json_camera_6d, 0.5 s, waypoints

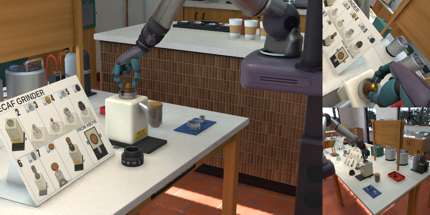R -119 -84 1783, 0 96 29, -100 0 1, 29, tips 15 25 124, 23 69 126, 6 69 126, -10 40 66, -22 39 60. Base. Camera 675, 1 -95 -30
{"arm": {"position": [-0.119, -0.084, 1.783], "rotation": [-0.005, 0.295, -0.956, -1.000, 0.001, 0.006], "gripper": 0.029, "thumb": [0.015, 0.025, 0.124], "index": [0.023, 0.069, 0.126], "middle": [0.006, 0.069, 0.126], "ring": [-0.010, 0.040, 0.066], "little": [-0.022, 0.039, 0.060]}, "base": [0.000, 0.000, 0.000]}

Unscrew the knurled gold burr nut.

{"arm": {"position": [-0.118, -0.085, 1.783], "rotation": [-0.447, 0.277, -0.851, -0.895, -0.137, 0.425], "gripper": 0.017, "thumb": [0.015, 0.031, 0.124], "index": [0.023, 0.061, 0.126], "middle": [0.006, 0.062, 0.126], "ring": [-0.010, 0.040, 0.065], "little": [-0.021, 0.039, 0.060]}, "base": [-0.001, 0.000, 0.000]}
